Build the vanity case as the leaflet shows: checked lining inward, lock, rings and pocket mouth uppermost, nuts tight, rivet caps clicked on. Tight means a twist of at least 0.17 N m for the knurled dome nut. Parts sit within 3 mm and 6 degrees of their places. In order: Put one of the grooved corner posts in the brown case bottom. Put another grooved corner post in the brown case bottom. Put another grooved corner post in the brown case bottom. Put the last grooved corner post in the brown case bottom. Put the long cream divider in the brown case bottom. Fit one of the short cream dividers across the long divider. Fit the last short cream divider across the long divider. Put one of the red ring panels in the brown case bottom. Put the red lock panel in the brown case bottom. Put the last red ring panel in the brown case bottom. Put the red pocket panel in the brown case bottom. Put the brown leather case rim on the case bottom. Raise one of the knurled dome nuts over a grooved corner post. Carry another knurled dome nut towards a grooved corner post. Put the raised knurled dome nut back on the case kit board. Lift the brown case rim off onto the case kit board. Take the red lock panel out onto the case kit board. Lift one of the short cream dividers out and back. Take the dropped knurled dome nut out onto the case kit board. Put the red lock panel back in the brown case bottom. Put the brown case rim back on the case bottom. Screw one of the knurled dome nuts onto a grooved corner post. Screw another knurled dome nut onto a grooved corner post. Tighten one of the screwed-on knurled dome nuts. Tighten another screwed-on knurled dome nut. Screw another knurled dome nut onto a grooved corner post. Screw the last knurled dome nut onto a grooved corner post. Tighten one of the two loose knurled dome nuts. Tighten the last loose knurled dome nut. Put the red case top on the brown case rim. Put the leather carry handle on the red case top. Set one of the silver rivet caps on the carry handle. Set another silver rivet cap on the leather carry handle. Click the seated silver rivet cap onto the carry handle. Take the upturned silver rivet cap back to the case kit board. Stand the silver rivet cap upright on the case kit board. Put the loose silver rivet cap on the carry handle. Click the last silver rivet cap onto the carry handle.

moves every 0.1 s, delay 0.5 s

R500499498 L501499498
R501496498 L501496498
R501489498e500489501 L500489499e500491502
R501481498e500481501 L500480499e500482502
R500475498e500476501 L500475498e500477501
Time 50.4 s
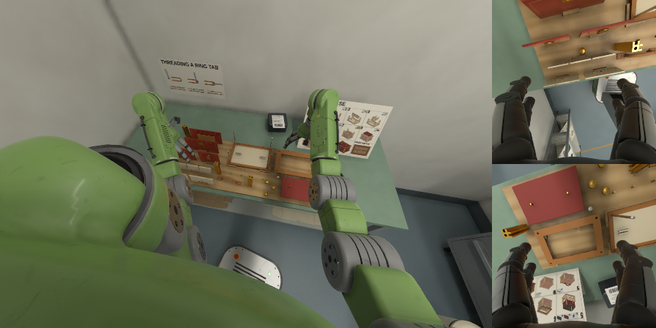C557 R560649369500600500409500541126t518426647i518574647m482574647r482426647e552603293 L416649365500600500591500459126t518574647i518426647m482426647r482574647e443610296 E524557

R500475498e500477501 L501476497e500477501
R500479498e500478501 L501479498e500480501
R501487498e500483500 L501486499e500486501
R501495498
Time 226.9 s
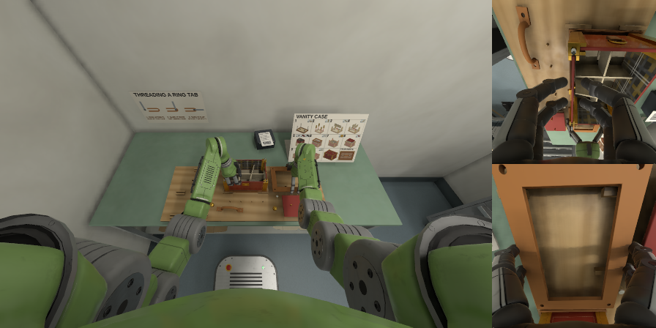C556 R562709365500600500500500400126t519415639i518585639m482585640r482414640e551632289 L483680350526597499501501600019t519517647i518483646m482483646r482517646e451627274 E500556

L499514499
R500500499t500521508r500546511 L499510499
R500499499 L499505499
hold
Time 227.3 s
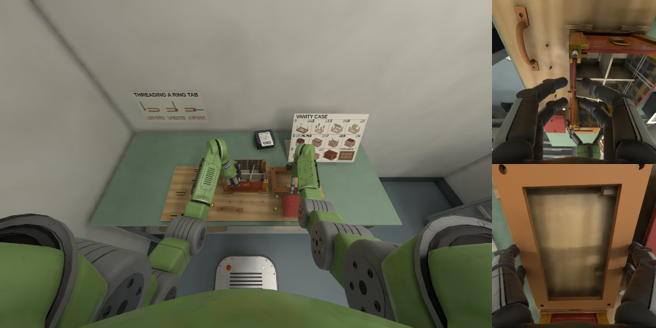C556 R562710365499600500499500400126t519415639i518585639m482585640r482414640e551632290 L483685349525597500501499600019t519517647i518482646m482483646r482517646e452629273 E500556

hold
L500499499t500497500i500502500m500502500r500498500
Lt500495500i500504500m500504500r500496500
Rm500454511r500547511 Lt500495500
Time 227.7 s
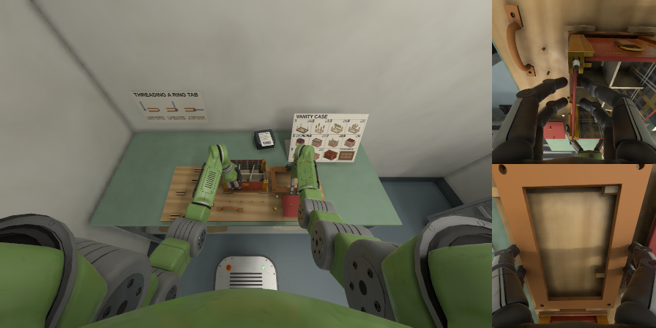C556 R562711365500600500499500400126t519415639i518585639m482585640r482414639e551632290 L483690349525597501501499600019t519517647i518482646m482483646r482517646e451630273 E500556

Lt500495500i500504500m500504500r500496500
Lt500495500i500504500m500504500r500496500
Lt500495500i500504500m500504500r500496500
Lt500495500i500505500m500504500r500496500
Lt500499500i500505500m500504500r500496500
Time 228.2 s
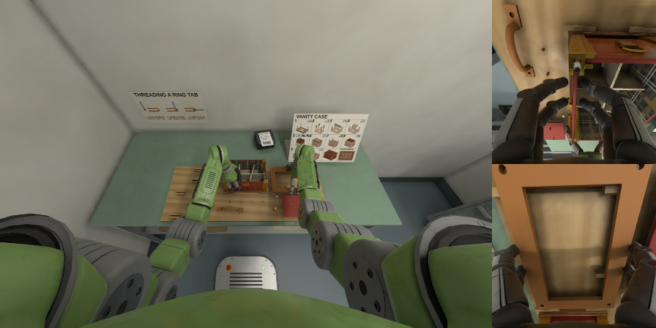C556 R562711365500600500499500400126t519414639i518585639m482585640r482414639e551632289 L483690349525597501501499600013t519514647i518485646m482485646r482515646e451630273 E500556

Li500505500m500505500r500496500
Li500499500m500499500r500495500
Lt500487494i500514493m500513493r500486493
Lt500477488i500527484m500527484r500473484
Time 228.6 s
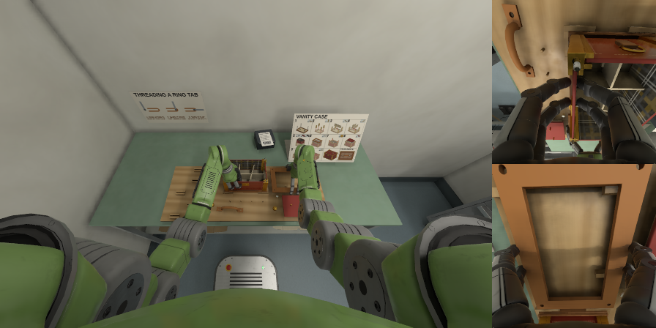C556 R562711365500600500499500400126t519414639i518585639m482585640r482414639e551632289 L483690349525597501501499600004t519509647i518489646m482489646r482511646e451630273 E500556

Lt500471482i500538473m500537474r500464473
Rt500516506i500471509m500466510r500536511 Lt500473483i500537474m500536475r500465475
Rt500505502i500491504m500489505r500512505 L500496498r500466476
Rt500499500i500501500m500501500r500499500 L500493499i500537475m500536476
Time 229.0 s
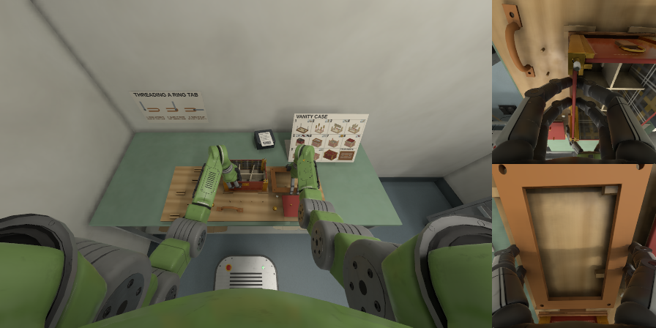C556 R562711365500600500499500400126t519414639i518585639m482585640r482414639e551632290 L483690349525597501501499600001t519508647i518491647m482491647r482508647e451630273 E500556

Rt500499499i500501499m500501499r500499499 L500489499
R500495499500501500500t500499499i500502499m500502499r500499499 L499485499
R499482497500502500500t500498498i500502498m500502498r500499498 L499480499
R499468493501506501500t500494495i500506496m500506495r500494495 L499475498
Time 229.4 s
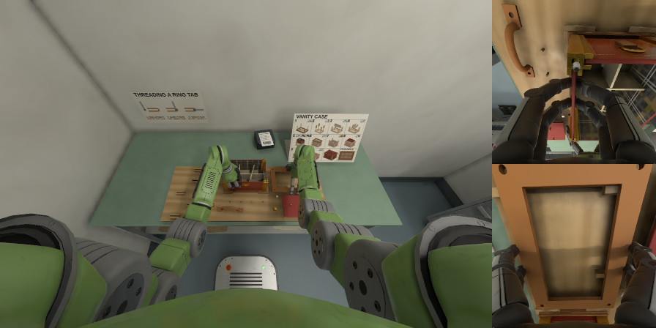C556 R562711365500600500499500400126t519414639i518585639m482585639r482414639e551632289 L483690349525597501501499600000t519506646i518492646m482492645r482506645e451630272 E500556

R498456480501520504500t500495496m500505496r500495496 L500471499
R497449465501534508500i500503498 L500470499
R496449458502541509500i500501499 L500470499
R496453459502541509500 L500471498
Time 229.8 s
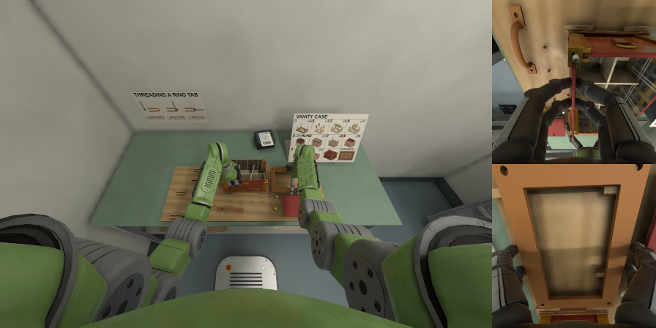C556 R562709364499600500498500400126t519412638i518587638m482588638r482412638e551632289 L483685349525597501501499600000t519506646i518492646m482492645r482506645e451629273 E500556

R496464468502532507500i500501500 L499473499
R497477479501521505500 L499477500
R497489490500511503500 L499486500
L500495500
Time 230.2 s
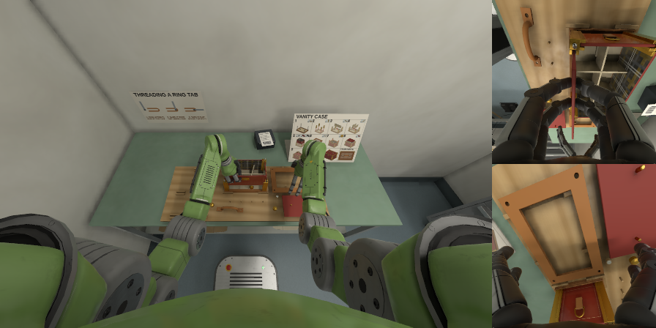C556 R561690355493600505464502407126t519407633i518592634m482593634r482408634e551636279 L483674349525597501501498600000t519506646i518492646m482492645r482506645e452626273 E500556

hold
R500499499
L499497498
L497485498
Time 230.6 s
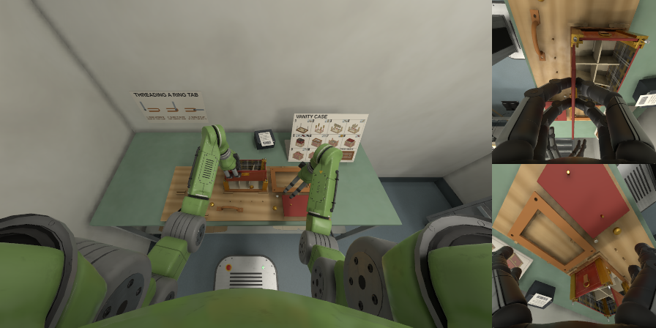C556 R560677344488598513429501430126t519407633i518593634m482593634r482408634e549640265 L483663350525597501501498600000t519506646i518492646m482492645r482506645e452622276 E500556

L491474500
L472479505e492485507
Re500498500 L451492510e486486507
L439500512
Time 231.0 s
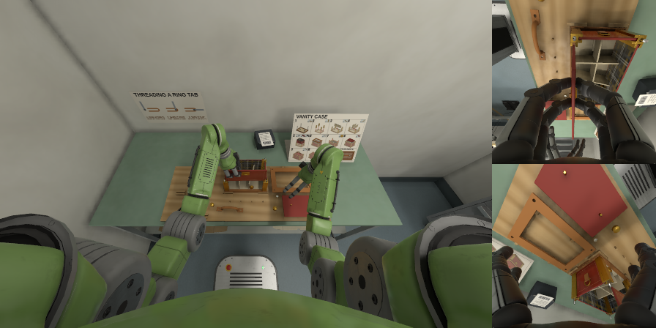C556 R560677344488598512429500430126t519407633i518593634m482593634r482408634e549639265 L483663349525597501501499600000t519506646i518492646m482492645r482506645e452622275 E500556

L436504512500501501500
L436505512
L437506512
L442505511
